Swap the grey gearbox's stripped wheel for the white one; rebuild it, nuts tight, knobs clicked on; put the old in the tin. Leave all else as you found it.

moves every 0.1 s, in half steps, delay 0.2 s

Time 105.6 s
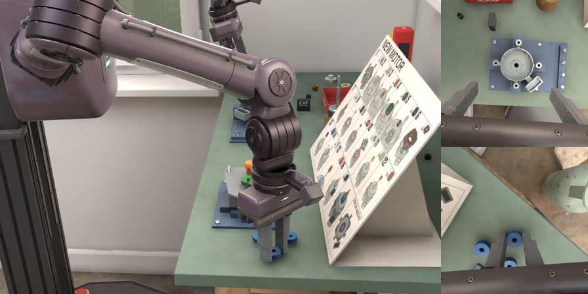C526 R515643443500600500422500438024e450539428 L511610590529595495485500401110e456525657

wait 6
R499498503
hold
hold
hold
R498472501500514500500
R497442503500532500500
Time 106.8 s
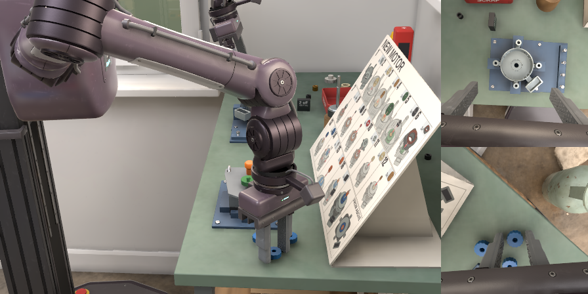C526 R516643443500600500422500437033e450539428 L511610590529595495485500401110e456525657

R498416507500548500500
R499406513500564500511e487464511
R499422532500580500500e496452523
R497450550500590500500e508458527
R495476562500594500500e515470524
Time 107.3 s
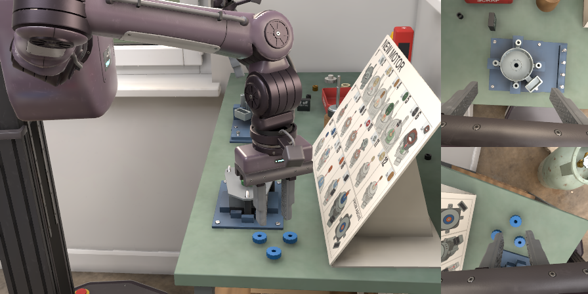C526 R516624445501600500403501477033e446535428 L511610590529595495485500401110e456525657

R495490568500594500500
R496498570501596502500
R497500572501596502500
R497498572500596500500
R497498572501596497500
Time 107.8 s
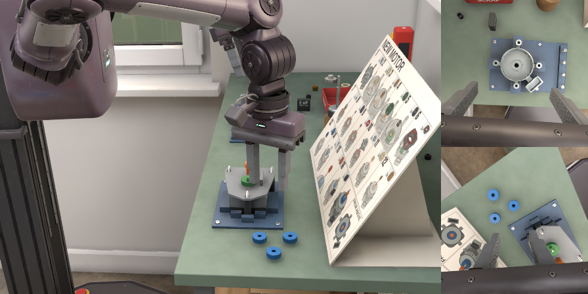C526 R515620462500600500422500562044e449528433 L511610590529595495485500401110e456525657

R496498570502592499500
R496500563502586499500
R496508546500568500500
R498512529500548500500
R499508513502524499500
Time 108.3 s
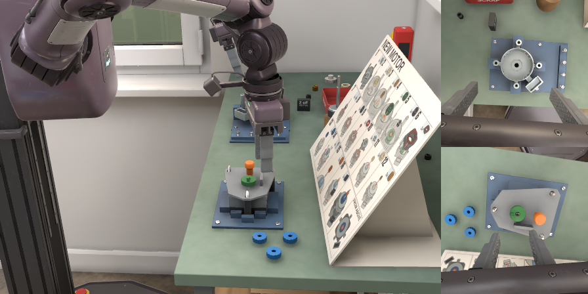C526 R515620481500600499496501600044e457528438 L511610591529595495485500401110e456525657

hold
hold
R498498501500500500500
hold
R498502501
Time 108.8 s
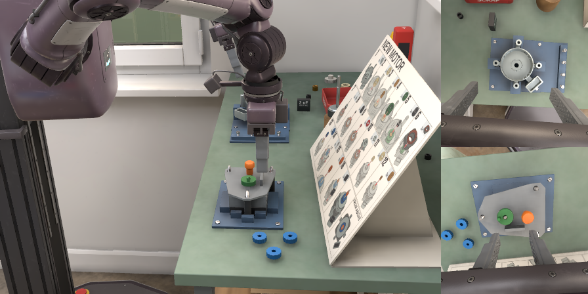C526 R514622483500600500512500599044e459529439 L511610590529595495485500401110e456525657

R497518499
R497536499
R498538501
R498528501
R498514501
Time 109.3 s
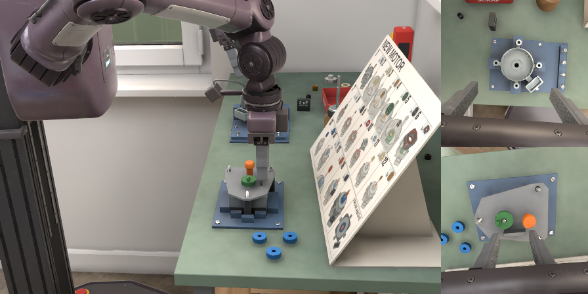C526 R515627483500600500512500599044e461530439 L511610591529595495485500401110e456525657

R498504501500500500460
R498498501500500500460
R498498501499500498460
hold
R498498501500500500464
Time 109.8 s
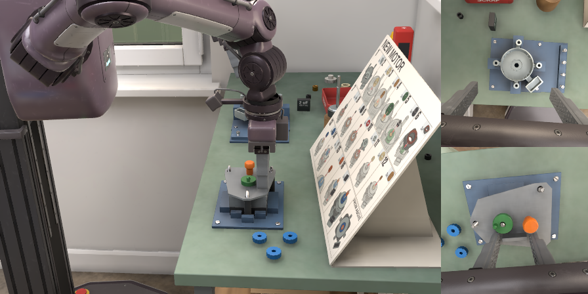C526 R515630483500600500512500599040e462531439 L511610591529595495485500401110e456525657

hold
hold
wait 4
R498486501 L497498474500506500460
R498472501 L496498444497512499460
R497458499 L497498416497516499460e541480449
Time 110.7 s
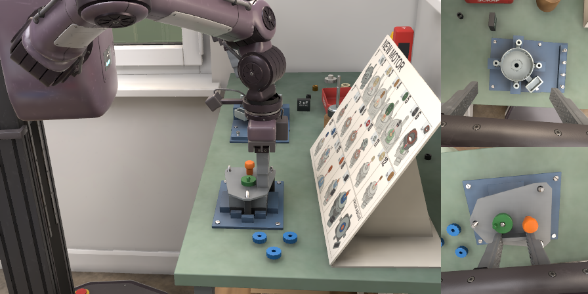C526 R515630483500600499512501599035e462531439 L511610591529595495485500401110e456525657

R497446497 L495498395497522497460e547476431
R491446488 L494498385495524498460e549480424
R485454478 L495498382494524496460e546488423
R473472455e456492480 L494498381494526496470e543492420
R461488429e438486476 L494498381494526496500e540496417
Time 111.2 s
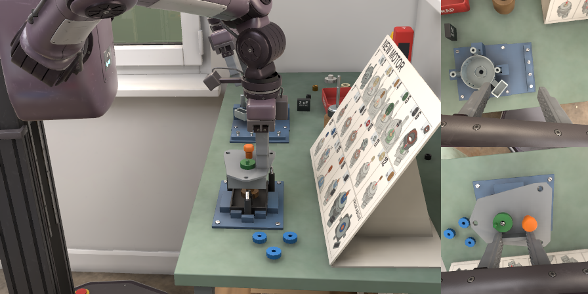C526 R514619482500600499512500599035e458528438 L511610566529595488468498405064e467519641

R453496413e425484476 L494496381493526494500e535500417
R449498408500502500500e422488480 L495496382493526494500e529502417
R448498411e426492485 L496498384495524493500
R452500417e436496489 L498498384495524491500
R465514438e460508489 L496498384493524492500
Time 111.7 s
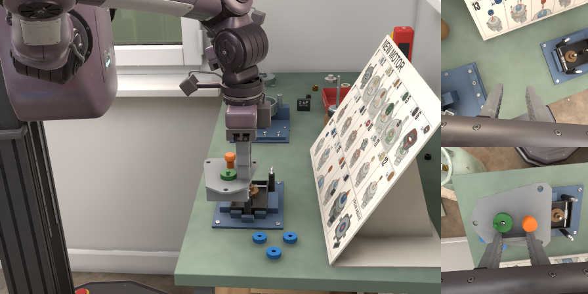C526 R504616462500600500512499599035e439525431 L510610532529593476446495416034e477518618

R477530460 L496496386493524492500
R486538480 L499500392495524491500
R496538495 L498508403494522489500
R497522503 L499532432497516491500
R497504503 L500556464500512494500
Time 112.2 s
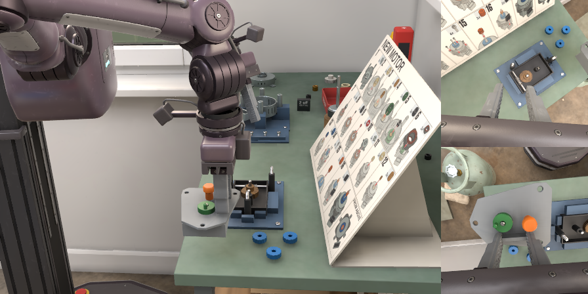C526 R496622447500600500512500599035e428529427 L509610500528590466428497431034e480521594

L500558489
L499546503499504498500
L500526504
L499508503499500498500e497502492
hold
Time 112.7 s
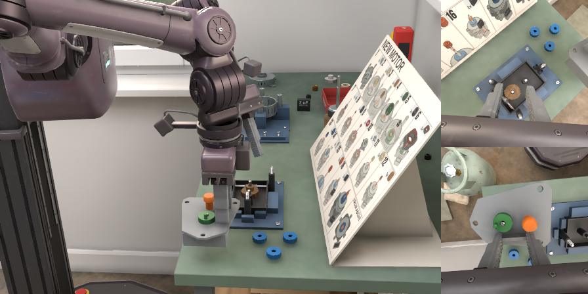C526 R496625447500600500512500599035e429530426 L509623489529588462421500439034e482529583

hold
hold
hold
L500496504
L498496505
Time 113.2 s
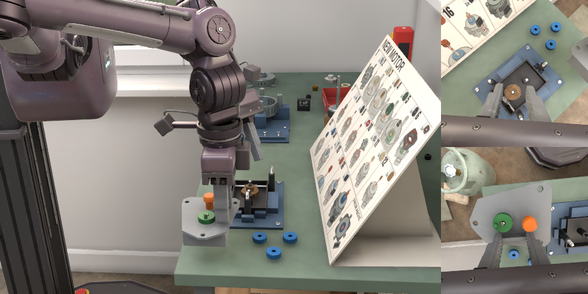C526 R496625447500600500512500599035e429530426 L509624489529588462421500439034e482529583

hold
hold
hold
L498516501500500500493
L500534500
L500546500
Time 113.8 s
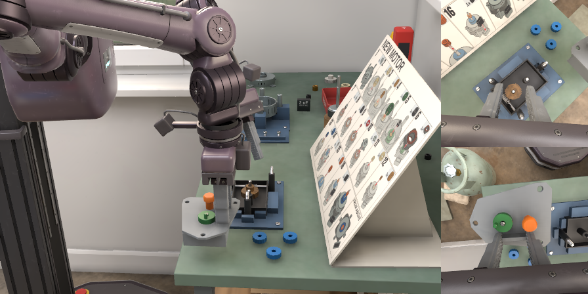C526 R496625447500600500512500599035e429530426 L509624489529588462421500439034e482528583

L500548500
L498538501
L498524501e511524494
L499512503
L499502503500500500473
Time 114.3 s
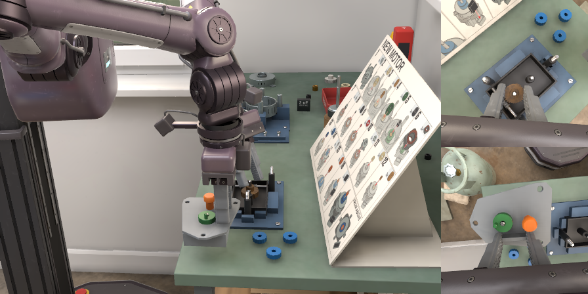C526 R496625447500600500512500599035e429530426 L510635489529588462421500439027e484535580

hold
hold
hold
hold
hold
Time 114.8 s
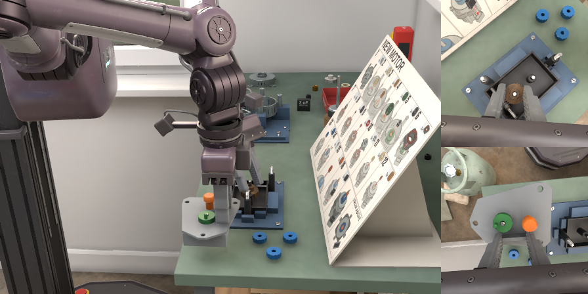C526 R496625447500600500512500599035e429530426 L510637489529588462421500439019e485537580

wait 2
L499482503
L499464503
L497446503500498500500
L498434505498496501500
L500430513498494501500
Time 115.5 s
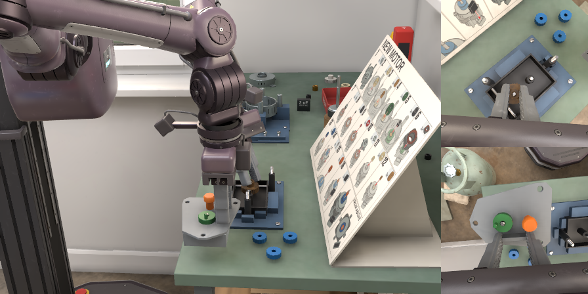C526 R496625447500600500512500599035e429530426 L510633489529588462421500439015e485535581

L503436526499492503500
L512458555501486504500
L521484586504482505500
L525496604503478503500e501486568
L527500614503476503500e497486572
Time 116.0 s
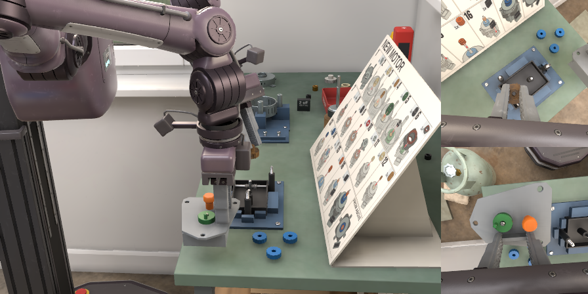C526 R496625447500600500512500599035e429530426 L511617495530588464426498433015e483526590

L526500616503476503500e495490574
L527498614503476503500
L527500614505476502500
L528500616505476502500
L527500614503476501500e481498569
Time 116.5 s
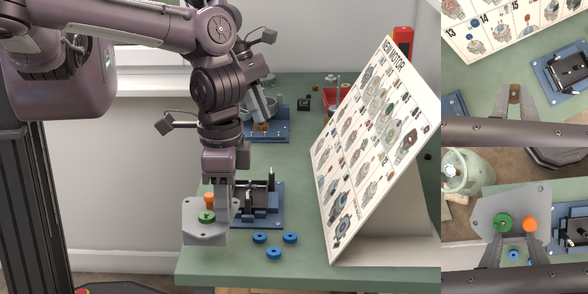C526 R496625447500600500512500599035e429530426 L519617526535590473443498418015e482523611

L528500616503476501500
L525498614504476500500
L525498614504476499500
L528498616501476497500e470508562
L528500616502476499500e468508557
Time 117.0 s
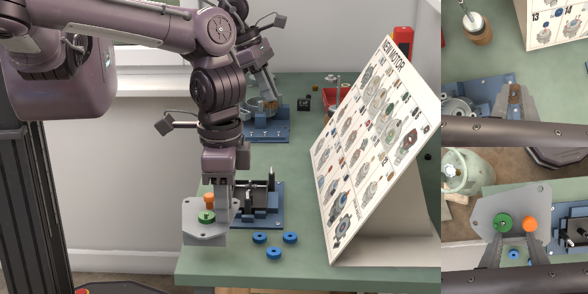C526 R496625447500600500512500599035e429530426 L527617558538591485463500407015e476523632

L527498614501476497500e470520558
L527498614503476497500e477550570
L528498616503476497500e476558568
L528500616501476497500e473556559
L527498614500474496500
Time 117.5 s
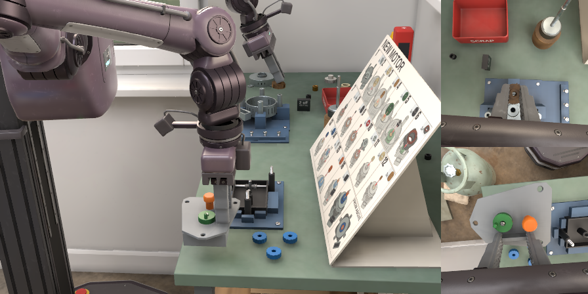C526 R496625447500600500512500599035e429530426 L535617589542591496485502401015e467530651

L525500614502474495500
L526502610502478493500
L524514600500478494500e476542532
L517542575499480496500
L511568547499486496500
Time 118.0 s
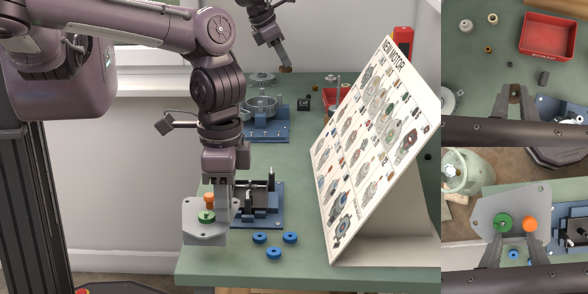C526 R496625447500600500512500599035e428530426 L543617621545589506509503400015e457541665

L505578519499490496500e508538505
L500574504497494497500e513538501
L497554499497496499500
L496532500
L496516500
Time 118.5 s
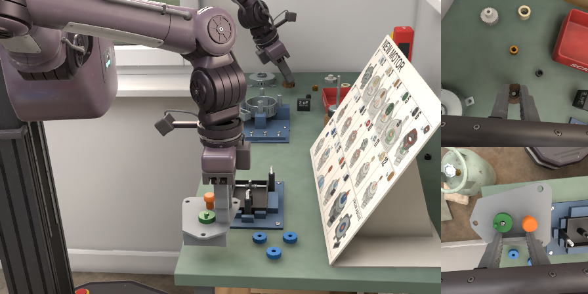C526 R496625447500600500512500599035e428530426 L546635633547588511521501402015e457553669

L497504499500500500513
L498500501500500500500
hold
L498500501
hold
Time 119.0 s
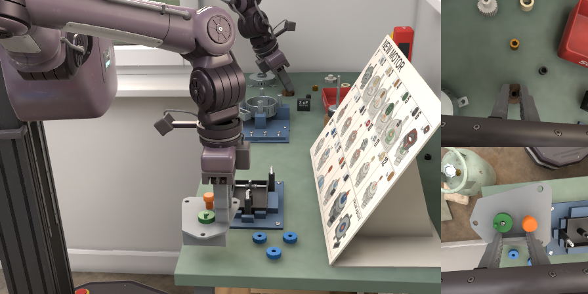C526 R496625447500600500512500599035e429530426 L546640632547588511522500403015e458554669

hold
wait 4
L497498499
hold
hold
hold
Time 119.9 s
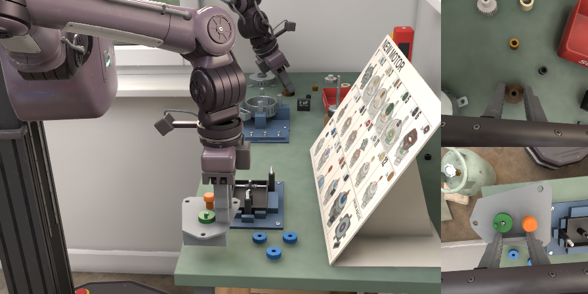C526 R496625448500600500512500599035e429530426 L546640632547588511522500403028e458554669

L498478501
L501460502500500500512
L512462508
L527474520500498500500
L549486535500496500500
L571494548500494500500
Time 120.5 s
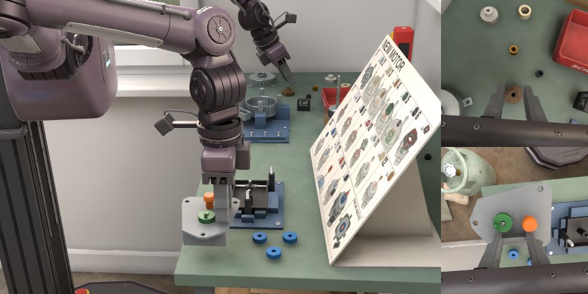C526 R496625447500600500512500599035e429530426 L547634633547588511522500403033e457553669

L582500555500494500500
L585498556499494498500
L578498556499494498500e552500457
L572496550
L557496539501496497500
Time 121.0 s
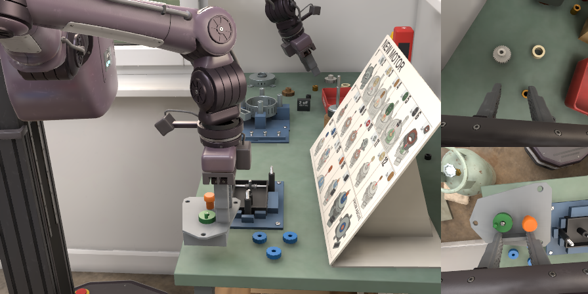C526 R496625448500600500512500599035e429530426 L567632646546588513527500404040e467552662

L538498527
L518496515
hold
hold
hold
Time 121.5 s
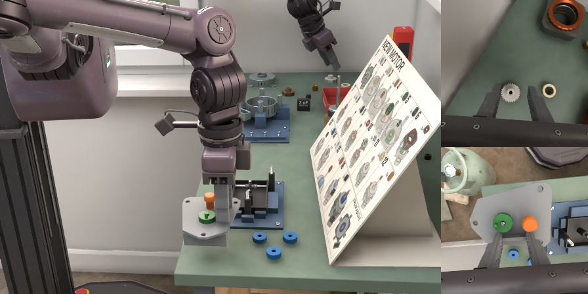C526 R496625447500600500512500599035e428530426 L581632655546588514530500405040e476553653

L495518504500498500488
L494536507
L496538506
L497528503
L496514501
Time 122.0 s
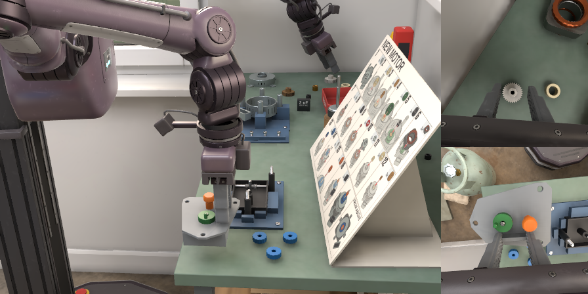C526 R496625447500600500512500599035e428530426 L580636656546588515531500405040e476555654

L496502501500500500470
hold
hold
hold
hold
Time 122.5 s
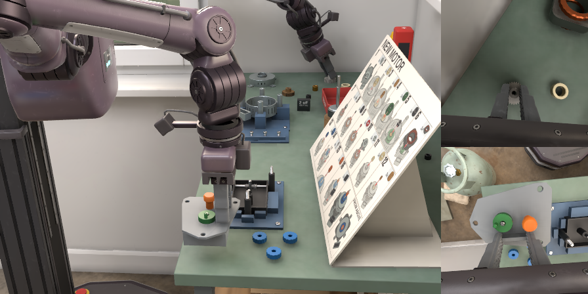C526 R496625447500600500512500599035e428530426 L580640656546588515531500405015e477557654

hold
L497472499500502500500
L497444499502504499500
L497420497503506501500
L491408488503508503500
L482422464503510503500
L470450436501514504500e492464496
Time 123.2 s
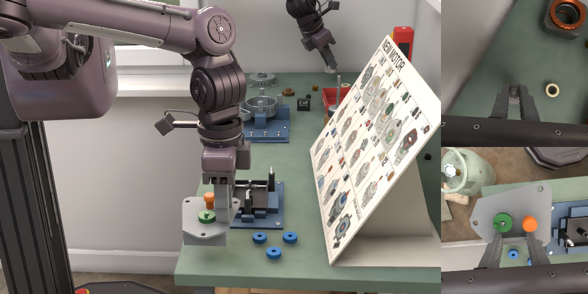C526 R496625448500600500512500599035e428530426 L580629656546588514528501404015e475552654

L462476414500518506500e491476499
L454492400500522506500e496488500
L452500394500522504500e499492498
L452500392498522505500e504490492
L451500390498522505500
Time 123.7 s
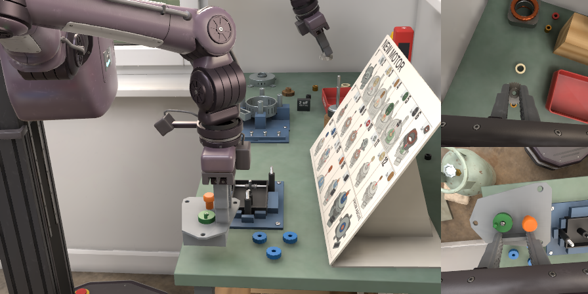C526 R496625447500600500512500599035e428530426 L572617637544589509513504401015e472544655

L451498390498522505500
L452500392498520505500
L452500392499520503500
L452500392499522503500e519488472
L452498394497522503500e522486466
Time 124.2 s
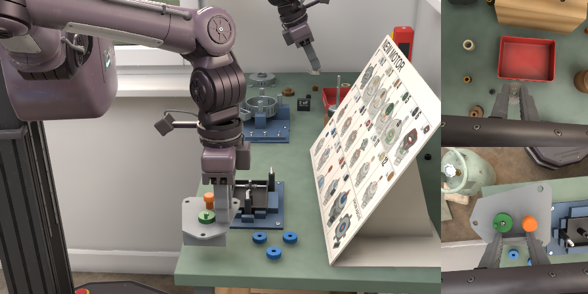C526 R496625447500600500512500599035e428530426 L559617606541591499492502400015e473542653

L452498394496522501500
L450500393498522501500
L452498394498522501500
L452498394498522501500
L452500394496522501500e525492446
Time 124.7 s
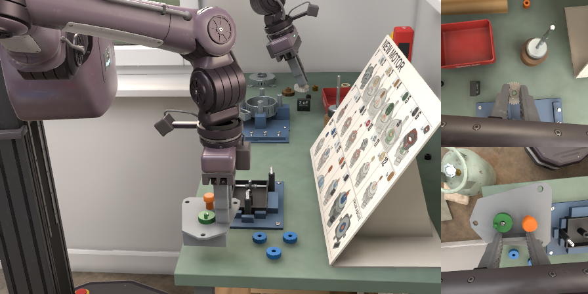C526 R496625447500600500512500599035e429530426 L546617576539592490472501404015e479539644

L452498394496522500500e523490440
L451498395497522499500
L450498393497522499500
L452498394497522497500
L452498394495522498500
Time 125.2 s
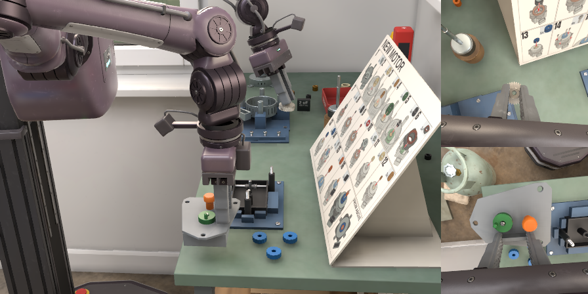C526 R496625447500600500512500599035e429530426 L533617545535591480452499412015e486537628

L452498394495522498500
L452496394497522497500e506498419
L452496394496522495500e501498416
L453496396496520495500e498502420
L457498405496518495500
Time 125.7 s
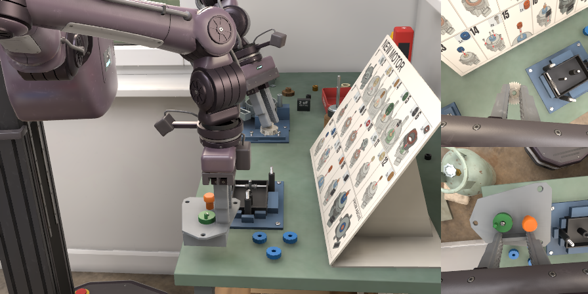C526 R496625447500600500512500599035e429530426 L520617515532590470434498425015e490537607

L461502418496516495500
L474520446497514497500
L485538471497510499500
L493546492499506498500
L496542501
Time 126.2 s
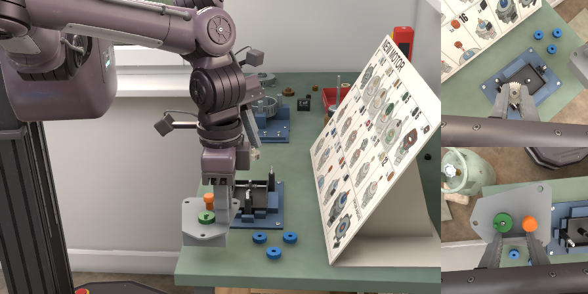C526 R496625447500600500512500599035e429530426 L510619490530588463423499437015e489539588

L497524503
hold
hold
hold
hold
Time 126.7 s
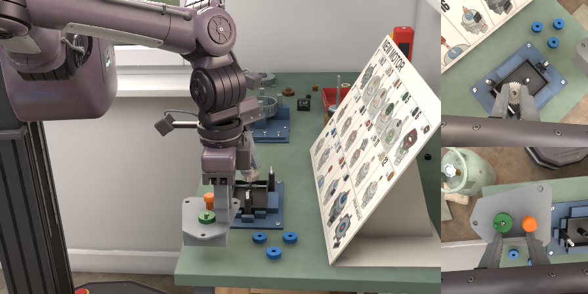C526 R496625447500600500512500599035e429530426 L509628489529588462421500439015e490543586

hold
hold
L499498503
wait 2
L498506505
L498512505
L500514504
L499516503
L496524501
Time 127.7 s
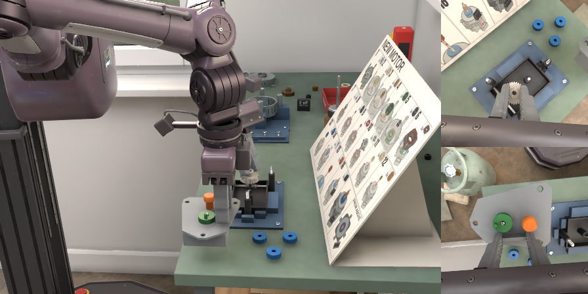C526 R496625447500600500512500599035e429530426 L510630489529588462421500439015e490544586

L497530503
L499526503
L499520503
hold
L499500503
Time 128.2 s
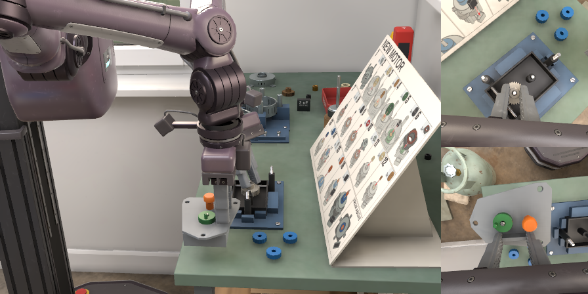C526 R496625447500600500512500599035e429530426 L510637489529588462421500439015e491547585

hold
hold
L499500503500500500512
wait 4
L496498501
hold
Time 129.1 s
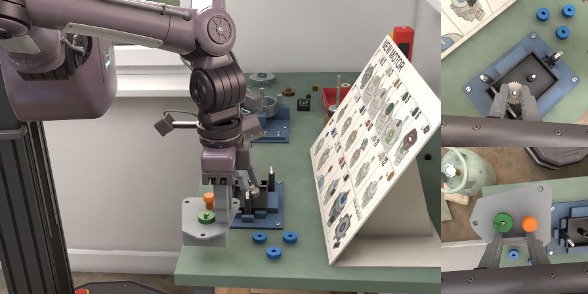C526 R496625447500600500512500599035e429530426 L510638489529588462421500439026e491548585

hold
hold
L499472503
L499444503
L499432503
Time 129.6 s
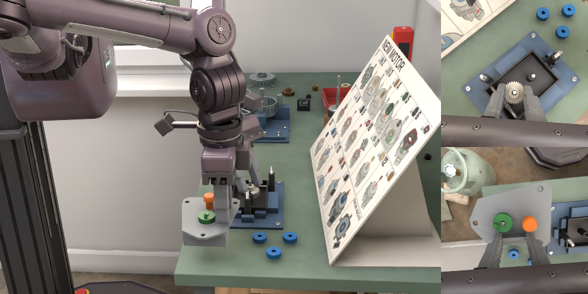C526 R496625447500600500512500599035e429530426 L509638489529588462421500439027e491548585

R496492501 L498434505500498500513e490464508
R498474501 L506452528499492503500e495472521
R500454506 L517472553500488506500
R509454524 L526488582503484508500
R520464544499500503500 L532496603503478508500
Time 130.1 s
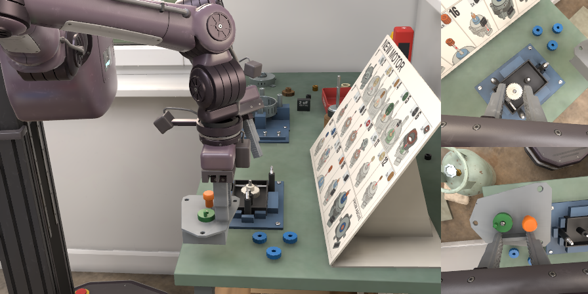C526 R496623447500600500512500599035e428529427 L510622492530588463423499437027e489540590

R531480565500500504500 L535500613503476509500
R542492585501500504500 L538502616503476509500
R548498595 L538502614503476508500
R547498598501498502500 L536500615505474507500e487496575
R541498589501498504500e580500539 L534498615505474507500e483496570
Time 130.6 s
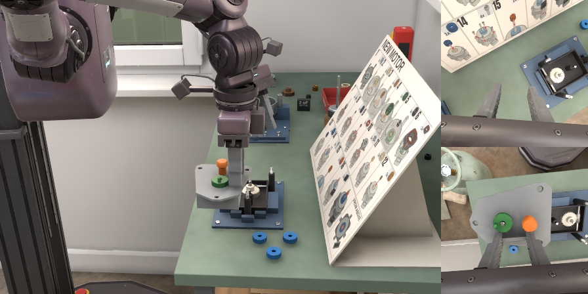C526 R503615461498600499513501599035e439522434 L520621519529591471437495422040e490539611

R536500574e570522523 L535498613504476505500e479500570
R522512549e551528511 L537500612504476505500
R510520526502500499500e535528502 L535500613504474505500
R502514510e520520497 L534498615504474505500
Re509506501 L532498616504474505500
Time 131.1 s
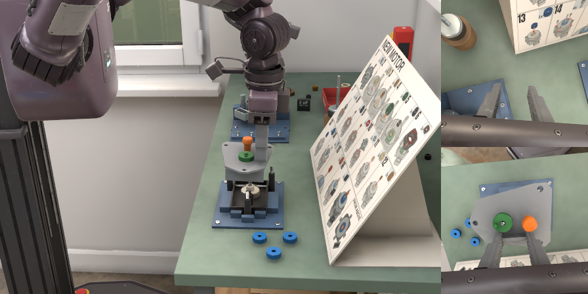C526 R514617483495600500512501599035e458522443 L531621551530594481458494409040e485539632

R498496501500500500500 L528498616503474503500
L525500619503474503500
L523500620503474503500
L518500619505474502500
L516498618504474500500e467506538
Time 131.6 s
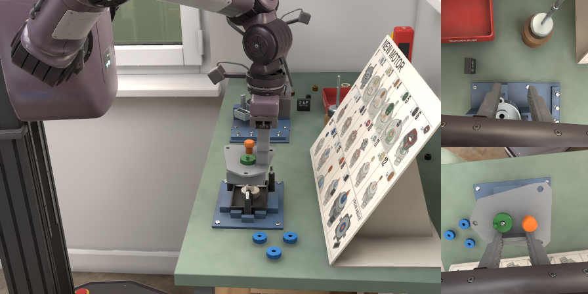C526 R515619484495600501512500599035e459525442 L539621583529595491482496402040e476541649

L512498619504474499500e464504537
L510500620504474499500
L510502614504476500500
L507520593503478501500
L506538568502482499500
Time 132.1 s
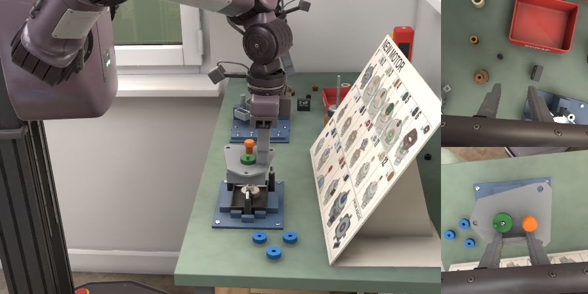C526 R515619484495600501512500599035e460525442 L544622617529596501508499400040e465544661

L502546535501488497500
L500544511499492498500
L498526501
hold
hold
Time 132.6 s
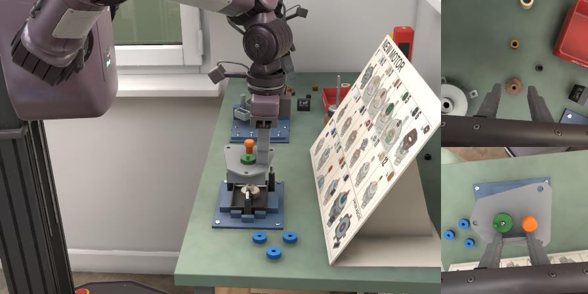C526 R515619484495600500512500599035e460525442 L546631633529596506522499403040e463549664

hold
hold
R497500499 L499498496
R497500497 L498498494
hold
